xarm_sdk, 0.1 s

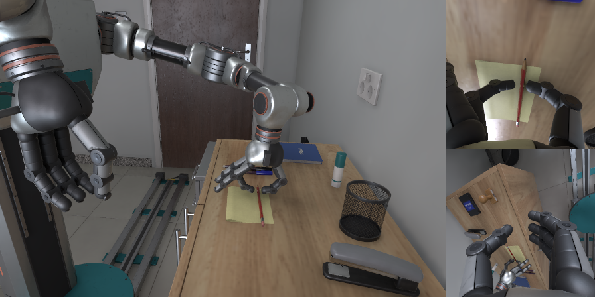R 493 -277 201, 30 0 -95, -95 0 -30, 26, tips 0 -23 145, 23 21 147, 0 21 147, -23 21 147. L 625 118 6, -9 -3 -100, 94 33 -9, 16, tips 0 18 129, 23 -102 129, 0 -16 131, -23 -102 129. Base. Camera 772 -526 397, -33 86 -38, 93 36 2
right.set_servo_cartesian([493.3, -277.2, 200.6, -162.3, 0.1, -90.3])
right.set_gripper_position(176)
right.move_thumb(0.0, -22.9, 144.6)
right.move_index(23.0, 21.3, 146.7)
right.move_middle(0.0, 20.8, 146.5)
right.move_ring(-23.0, 21.3, 146.7)
left.set_servo_cartesian([625.4, 117.6, 6.5, -174.6, -0.3, 109.2])
left.set_gripper_position(108)
left.move_thumb(0.0, 17.7, 128.8)
left.move_index(23.0, -102.4, 129.0)
left.move_middle(0.0, -16.1, 130.9)
left.move_ring(-23.0, -102.1, 129.3)
base.move(0.0, 0.0, 0.0)

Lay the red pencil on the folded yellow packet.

right.set_servo_cartesian([493.2, -277.2, 200.4, -162.2, 0.1, -90.3])
right.set_gripper_position(177)
right.move_thumb(0.0, -23.1, 144.7)
right.move_index(23.0, 21.8, 146.9)
right.move_middle(0.0, 20.7, 146.6)
right.move_ring(-23.0, 21.1, 146.6)
left.set_servo_cartesian([623.6, 119.2, 37.5, -174.7, -0.2, 109.2])
left.set_gripper_position(254)
left.move_thumb(0.0, 29.9, 130.3)
left.move_index(23.0, -101.7, 129.8)
left.move_middle(0.0, -28.4, 130.9)
left.move_ring(-23.0, -102.4, 129.1)
